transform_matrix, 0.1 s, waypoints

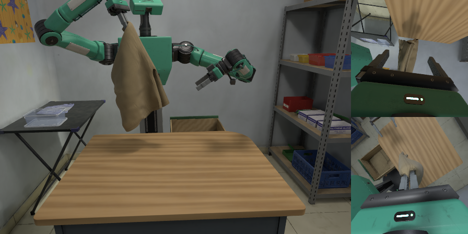R 476 -58 1390, 21 38 -90, 89 -46 1, 5. L 512 269 1119, -9 -80 -59, 99 -11 1, 110. Base. Camera 1657 87 1347, -95 6 -32, 6 100 -2
right matrix: 0.413 0.887 0.206 0.476 0.802 -0.461 0.380 -0.058 0.432 0.008 -0.902 1.390; gripper: 0.005
left matrix: 0.072 0.993 -0.090 0.512 0.585 -0.115 -0.803 0.269 -0.808 0.005 -0.589 1.119; gripper: 0.110
base: 0.000 0.000 0.000

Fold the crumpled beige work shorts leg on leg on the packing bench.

right matrix: 0.354 0.920 0.166 0.469 0.833 -0.391 0.392 -0.066 0.426 -0.001 -0.905 1.390; gripper: 0.000
left matrix: 0.075 0.992 -0.098 0.510 0.576 -0.123 -0.808 0.261 -0.814 0.004 -0.581 1.115
